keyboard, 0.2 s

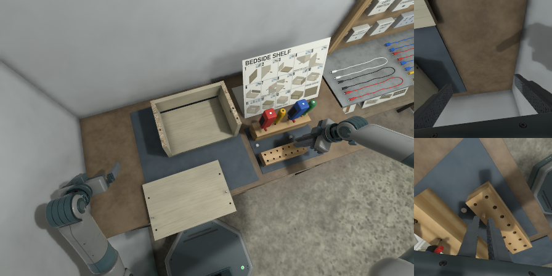R 412 872 302, -28 95 14, -45 0 -89, 16. L -405 772 151, -18 82 55, -95 0 -32, 128. Base. Camera 1810, 0 94 35, 100 0 0

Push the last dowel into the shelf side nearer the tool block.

R> a1 f11
